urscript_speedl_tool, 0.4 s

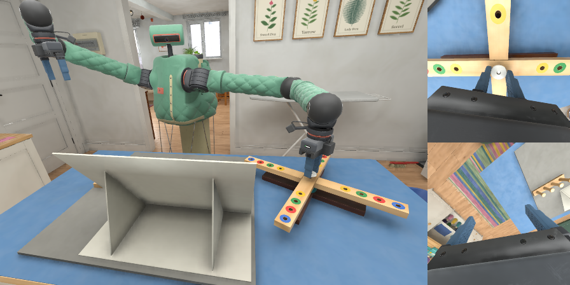R -618 53 805, 0 100 0, 87 0 -49, 110. L 304 360 537, 0 100 0, 80 0 60, 33. Base. Camera 449, -2 41 91, 100 4 0

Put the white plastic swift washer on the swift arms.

speedl(in_tool([0.000, 0.000, 0.000, 0.00, 0.00, 0.00]), a=5) # right
rq_move(0) # right
speedl(in_tool([0.000, 0.000, 0.035, 0.00, 0.00, 0.00]), a=5) # left
rq_move(254) # left
set_base([0.000, 0.000, 0.000])
